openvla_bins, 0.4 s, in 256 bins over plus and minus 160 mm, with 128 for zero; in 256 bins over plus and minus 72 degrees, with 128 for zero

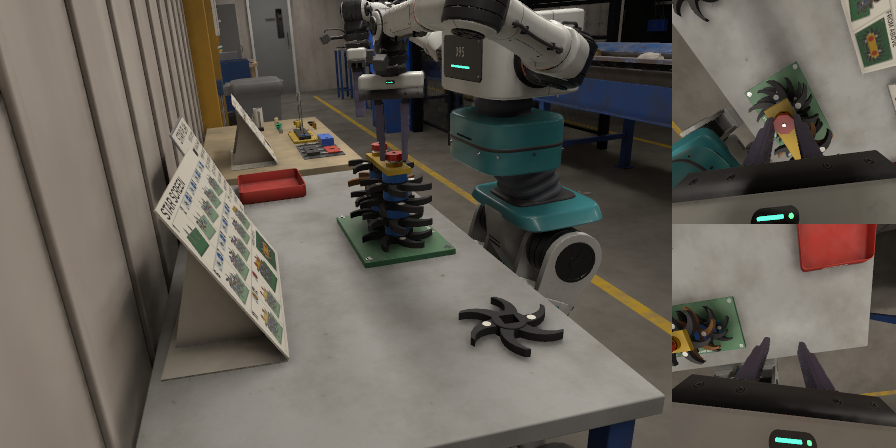R 69 -313 1458, 8 93 35, 9 -36 93, 52. L 123 -148 1122, 7 93 35, -98 1 19, 34. Base. Camera 1272, -8 -93 -35

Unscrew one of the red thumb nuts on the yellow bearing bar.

128 128 128 128 128 128 103 128 128 128 122 48 97 0 128 128 128
